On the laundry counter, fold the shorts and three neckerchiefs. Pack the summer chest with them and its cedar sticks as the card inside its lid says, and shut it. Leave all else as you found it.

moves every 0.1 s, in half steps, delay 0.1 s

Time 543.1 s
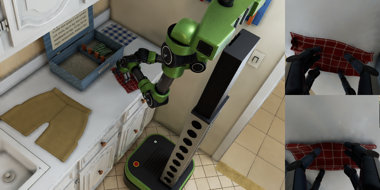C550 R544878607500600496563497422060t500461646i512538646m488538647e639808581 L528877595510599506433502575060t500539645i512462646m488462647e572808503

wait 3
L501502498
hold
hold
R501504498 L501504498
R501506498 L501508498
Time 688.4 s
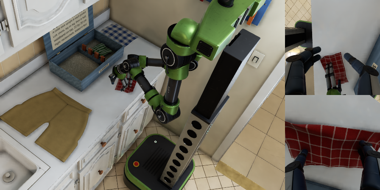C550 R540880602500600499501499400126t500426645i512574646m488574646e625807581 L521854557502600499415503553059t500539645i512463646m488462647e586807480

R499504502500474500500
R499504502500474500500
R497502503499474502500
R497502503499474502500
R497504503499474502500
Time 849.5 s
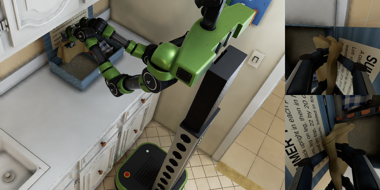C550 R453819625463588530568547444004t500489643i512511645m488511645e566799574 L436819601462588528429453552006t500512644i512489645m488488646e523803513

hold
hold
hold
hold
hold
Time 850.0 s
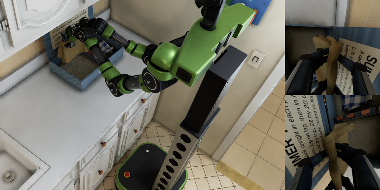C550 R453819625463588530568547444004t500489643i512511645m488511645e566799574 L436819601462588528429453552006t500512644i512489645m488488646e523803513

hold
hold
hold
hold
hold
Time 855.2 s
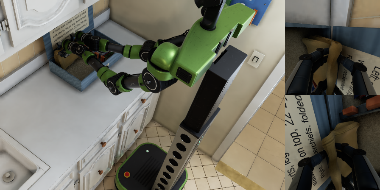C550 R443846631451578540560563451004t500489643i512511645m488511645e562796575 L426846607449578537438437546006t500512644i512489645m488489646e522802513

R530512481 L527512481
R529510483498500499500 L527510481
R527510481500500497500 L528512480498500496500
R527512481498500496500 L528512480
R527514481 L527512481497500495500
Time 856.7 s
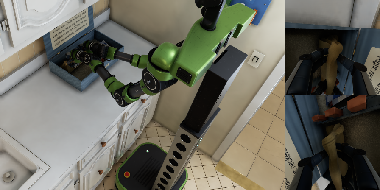C550 R459856620460585533566553446004t500489643i512511645m488511645e576808570 L442856596458585531432447550006t500512644i512489645m488489646e532812503

hold
L504502498
hold
hold
R505504497500500497500 L503504497500500497500
R507508495497500495500 L507508495498500496500
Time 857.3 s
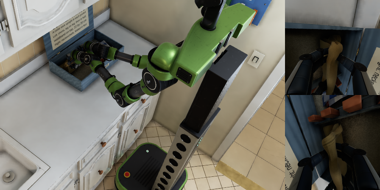C550 R460857620460586533566551445004t500489643i512511645m488511645e577808570 L443857596459586530431449551006t500512644i512489645m488488646e532812503

R512514492494500492500 L511514491495500493500
R514518491492500491500 L515518489492500491500
R516522488491500489500 L516520490492500488500
R516522488491500489500 L516520490492500488500
R515522489489500488500 L515522489491500486500
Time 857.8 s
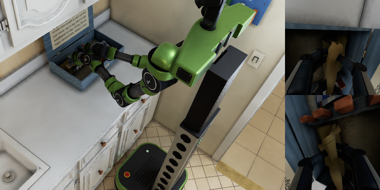C550 R463861618467590528570543443004t500490643i512511645m488511645e576808570 L445861594465590526427457553006t500512644i512489645m488488646e532812503

R516522490489500488500 L516524488489500488500
R516522490489500488500 L515524489489500488500
R516522490491500489500m500495498 L516524490491500486500
R514524491489500488500 L514524491492500488500
R514524491489500488500t500506498 L514524491492500488500m500507497
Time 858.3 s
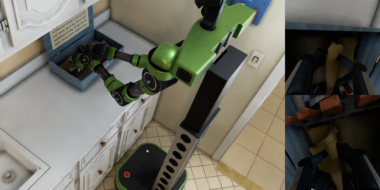C550 R466866616475595520573532440004t500490643i512511645m488511645e575807571 L449866592474595519424468556006t500511644i512489645m488488646e531811505

R514524491489500488500 L514524491491500486500
R515524492491500489500 L514524491491500486500
R512522492492500491500t500506498 L512520492492500491500
R510516495494500492500 L509518492494500492500
R505510497 L505510497
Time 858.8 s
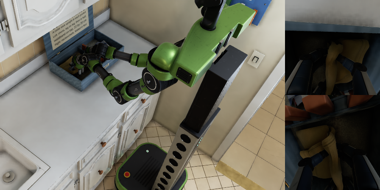C550 R468871614483598514575522438004t500490643i512511645m488512645e573806572 L451871590482598513422478558006t500511644i512489646m488488646e529809506

hold
Rt500506498
hold
hold
Ri500494498m500494498
hold
R501502498t500507497
hold
hold
Rt500507498
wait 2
R505506497498500499500t500507497 L505504497498500499500
R508508494497500497500i500493498m500493498 L508508494497500497500
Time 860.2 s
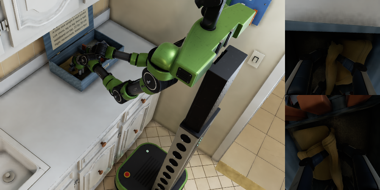C550 R468872614484598513575521438003t500491643i512511645m488512646e573805572 L451872590484598512421480558006t500511644i512489646m488488646e529809507

R511510494497500495500 L511510491
R511510494497502495500 L509510492498500496500t500492497
R508508494t500503499i500497499m500496499 L508506494497500495500t500496499i500503499m500504499
R508504494495502496500t500496501i500502500m500501500 L507504495497500495500t500503501i500498500m500498500
R508502494494502495500t500486502i500511501m500510501 L507502495494500495500t500512502i500489501m500490501
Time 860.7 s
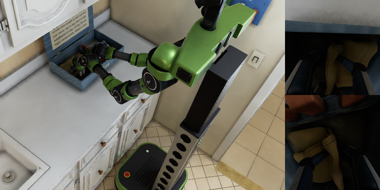C550 R470874612487599511575517436005t500489644i512512646m488512646e572805572 L453874589487599510421484559007t500512644i512488646m488488646e529809507

R510500495494504492500t500492502i500506501m500505501 L509500492494500492500t500507502i500494501m500494501
R511498494492504491500t500485501i500512500m500512500 L511498494492498491500t500515501i500487501m500487500
R511494491491504489500t500496500i500504500m500504500 L514496491492498488500t500504500i500496500m500496500
R511490491489502488500t500491500i500509500m500509500 L514492491491498486500t500508500i500492500m500492500
R514486491489502488500t500497500i500504500m500504500 L515486489491500486500t500502500i500497500m500497500
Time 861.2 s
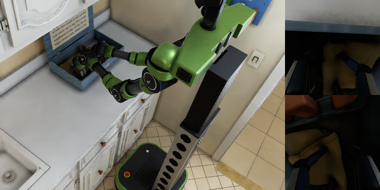C550 R472873611495600505575507434030t500475645i512523646m488523647e570803573 L456873587494600504419493558032t500525646i512476647m488476647e528808508

R515480489489502488500t500495500i500505500m500505500 L514478491491500486500t500504500i500495500m500495500
R515474489491502489500t500497500i500503500m500503500 L514472491491500489500t500503500
R514466491492502493500t500497500i500504500m500504500 L514466491494500492500t500504500i500496500m500497500
R512462492494504495500t500497500i500504500m500504500 L512464489495500493500t500503500m500497500
R509458492t500497500i500504500m500504500 L509458492t500504500i500496500m500496500
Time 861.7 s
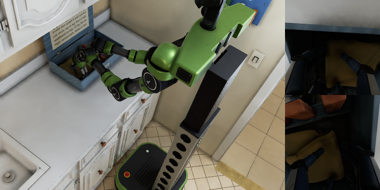C550 R475867609501600498573498432042t500470646i512530647m488530647e570803573 L458867585502600499419503559043t500531646i512471647m488471647e527807509

R505454497t500497500 L505454497498498499500
R503456497502502501500 L503456500
R500458500503502503500t500498500i500501500m500501500 L500458500502500504500
R500452500505500504500i500501500 L499450502505500507500t500501500i500499500m500499500
R497440503506500505500 L499440502506500508500
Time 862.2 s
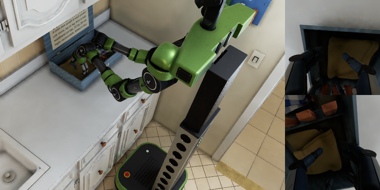C550 R476857608501600499572499431048t500466645i512532647m488532647e571804573 L459857585501600499419501558049t500533646i512468647m488468647e527808508

R495432503509500508500 L495432503508500509500
R492430506511500509500 L492430506508500512500
R486430509511500512500 L486432509508500512500
R485432511511500512500 L485434511508500512500
R485444511509500511500 L485444511508500509500
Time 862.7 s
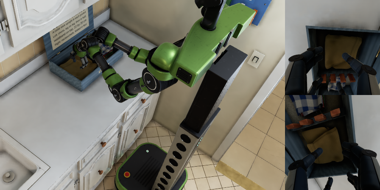C550 R473842610493600506572509431049t500466645i512533647m488532647e571804572 L456842586492600505419491558049t500534646i512467647m488467647e528808508

R488458508508500507500 L489456509506500508500
R493476505505500504500 L493476505
hold
L500498500
hold
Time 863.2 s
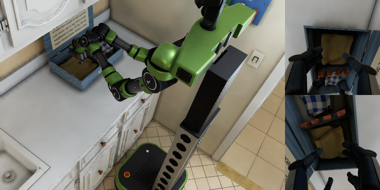C550 R471836612490599509572514432049t500466645i512533647m488532647e570804572 L454836588489599508419487558049t500534646i512467647m488467647e527807509

hold
R507494498502500501500 L496490502503500505500t500501500i500499500m500499500
R513484498t500501500i500499500m500499500 L490476505506500511500t500502500i500498500m500498500
R520472496505498504500 L482458511511500515500
R525464495505498504500 L475444513514498520500t500502500i500498500m500498500
R529462494506498505500t500504499i500497499m500496499 L469438518517498523500
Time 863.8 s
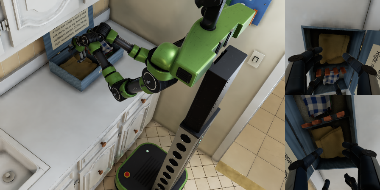C550 R473833611488599511572516432048t500467646i512532647m488532647e573806571 L452831589483598512420479557052t500535646i512466647m488466647e527807509

R529460494505498507500t500501500i500499500m500499500 L466438518517498526500t500502500i500498500m500498500
R529458494505498507500t500504500i500497500m500497500 L463440521517500526500
R530458497505498504500t500501500i500499500m500499500 L463442521516500524500t500502500i500498500m500498500
R530458497505498504500t500503500i500498500m500497500 L462444522517500523500
R531460495505498504500t500501500i500500501m500499500 L460446524519498524500t500502500i500498500m500498500
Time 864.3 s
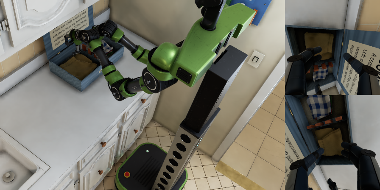C550 R479823611484598514572522434042t500470645i512530646m488529647e577809570 L443817594465591524426458552056t500538646i512464647m488464647e526806510

R529460494506498505500i500499500 L459448525519498524500m500498500
R529458494506498505500i500501500 L459450525516498524500
R529458494505498507500i500498500 L458452527516500522500
R531460495505498504500i500499500 L457454528513500519500t500501500i500499500m500499500
R531460495505498504500t500503499i500497499m500497499 L452456530511500518500
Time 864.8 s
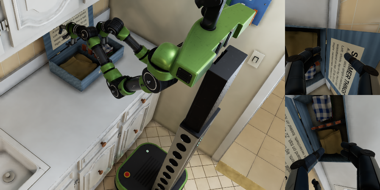C550 R485814610479596518572527436040t500471645i512529647m488528647e581811569 L433806600450580534434440545060t500539646i512463647m488462647e523804512

R528458495506498505500t500502500i500498500m500498500 L451456532511500518500i500499500m500499500
R528460495505498507500t500503500i500497500m500497500 L450460533512498516500i500499500
R528460495505498507500t500500501i500499501m500500501 L450462533512498516500
R525466495t500503500i500498500m500498500 L457468528509500514500
R521474497503500503500t500499500i500500501m500501500 L467478522506500511500
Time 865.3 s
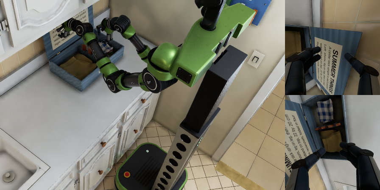C550 R491805609474594521572533439035t500473645i512526647m488526647e583812568 L421796608441570540442429539061t500540646i512462647m488462647e518797517

R513486498i500500499 L481488513505500507500
Ri500501500m500501500
hold
hold
hold
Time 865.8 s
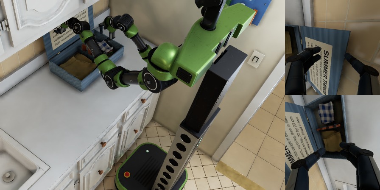C550 R493802609474594522571534439036t500472645i512526647m488526647e583812568 L418794610438567541445426537061t500540646i512462647m488462647e516795518

L500500500
L496500502
L493500505
L492500506
L492498506
L491498508
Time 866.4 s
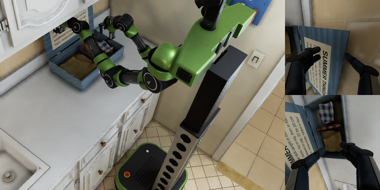C550 R493802609474594522571534439036t500472645i512526647m488526647e583812568 L416794612438567541445426537061t500540646i512462647m488462647e515794520

L492500506
L492500506
L492500506
L491498508
L491500508
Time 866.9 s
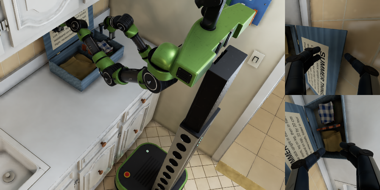C550 R493802609474594522571534439036t500472645i512526647m488526647e583812568 L413794613438567541445426537061t500540646i512462647m488462647e513791521

L491500508
L489502506
L489500506
L490502505
L492502506
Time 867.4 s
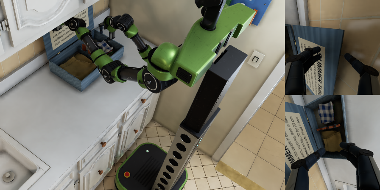C550 R493802609474594522571534439036t500472645i512526647m488526647e583812568 L411794615438567541445426538061t500540646i512462647m488462647e512788523

L492502506
L492504506
L493508505
L497512503
L499512502
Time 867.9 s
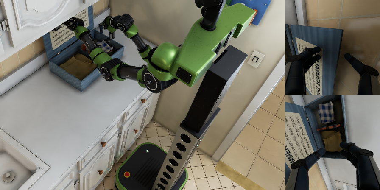C550 R493802609474594522571534439036t500472645i512526647m488526647e583812568 L409795617438567542445426537061t500540646i512462647m488462647e510786524

L500514500
L501514498
L503514497
L503514497
L504516498
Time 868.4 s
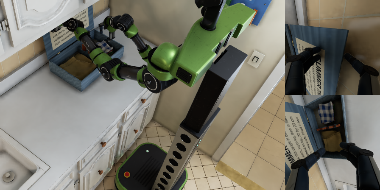C550 R493802609474594522571534439036t500472645i512526647m488526647e583812568 L409798617438567541445426537061t500540646i512462647m488462647e510786524

L504516498
L505516497
hold
L503506497
hold
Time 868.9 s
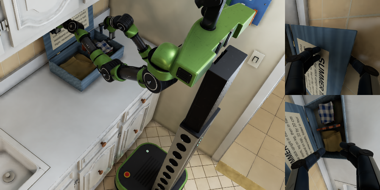C550 R493802609474594522571534439036t500472645i512526647m488526647e583812568 L409801617438567542445426537061t500540646i512462647m488462647e511787523

hold
hold
L507500495
L511498494t500499500i500501500m500501500
L514500491t500496500i500503500m500503500
L515498489t500497500
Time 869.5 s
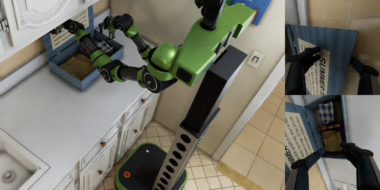C550 R493802609474594522571534439036t500472645i512526647m488526647e583812568 L410801616438567541445426537060t500539646i512462647m488462647e512788523

L516500488t500496500
L519500487t500493498i500505499m500505499
L519500487t500490498i500507499m500507499
L520502486t500493498i500505499m500505499
L520502486t500502501i500500501m500500501
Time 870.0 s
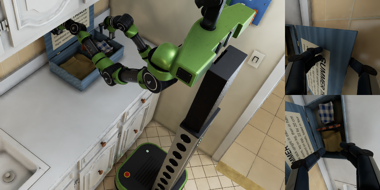C550 R493802609474594522571534439036t500472645i512526647m488526647e583812568 L413801614438567541444426537044t500530644i512469646m488469646e514792520

L520502486t500502502i500499501m500499501
L523502486t500503502
L524502484
L526502483t500496499i500503499m500503499
L526502483t500498500i500501500m500501500
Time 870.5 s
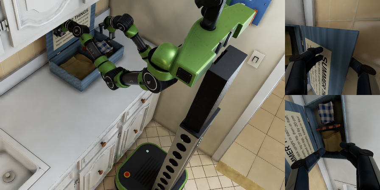C550 R493802609474594522571534439036t500472645i512526647m488526647e583812568 L418801611438567541445426537048t500533646i512468647m488468647e518797517

L526502483
L526504483
L527506481
L530508478m500501500
L530508478
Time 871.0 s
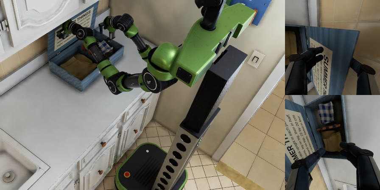C550 R493802609474594522571534439036t500472645i512526647m488526647e583812568 L424802607438567542445426537046t500532646i512469647m488469647e522802514

L530508478
L531508480
L533510478i500501500
L533512478
L533514478
